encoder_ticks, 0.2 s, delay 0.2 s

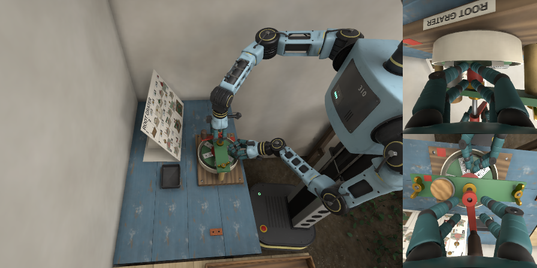R joints 82 20 -102 77 86 -74 -43, 510 -65 190, 0 1 -100, -20 98 1, 36, tips 18 -26 131, 19 26 131, -19 26 131, -19 -26 131. L joints 3 5 -64 80 -58 -49 -8, 426 -68 67, 86 -20 -47, 22 97 0, 2, tips 19 9 131, 19 -10 132, -19 -9 131, -19 10 131. Torso joints 874. Base. Camera 568 529 959, 1 -61 -79, -100 -5 2
2982,2273,892,2929,3027,1206,1564,36,18,-26,131,19,26,131,-19,26,131,-19,-26,131,2088,2102,1321,2964,1389,1491,1953,2,19,9,131,19,-10,132,-19,-9,131,-19,10,131,874,0,0,2048

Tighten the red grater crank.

3008,2262,900,2925,2942,1267,1595,36,18,-26,131,19,27,131,-19,26,131,-19,-26,131,2088,2102,1321,2961,1389,1492,1953,4,19,10,131,19,-10,132,-19,-10,132,-19,10,131,874,0,0,2048
